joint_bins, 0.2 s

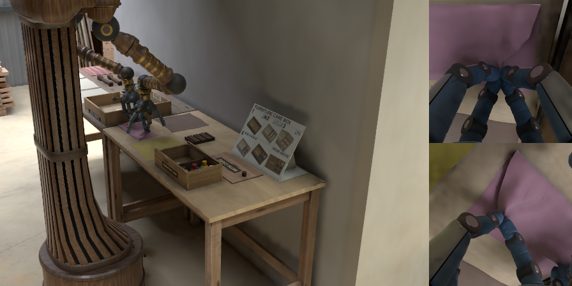R joints 18 49 -110 99 46 -81 2, 428 98 899, 0 0 -100, 0 100 0, 0, tips 0 -8 180, 116 0 177, 0 11 181, -116 0 177. L joints 82 61 -131 115 52 -62 4, 429 270 900, 1 -21 -98, -71 68 -15, 1, tips 0 12 179, 13 -1 179, 1 -8 182, -10 1 181. Torso joints 598. Base. Camera -840 -2602 2045, 50 77 -39, 84 -54 1

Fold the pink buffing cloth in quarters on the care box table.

126 128 131 120 130 132 122 0 128 128 128 128 128 128 128 128 128 128 128 128 126 125 130 122 125 132 126 0 128 128 128 128 128 128 128 128 128 128 128 128 128 128 128 128
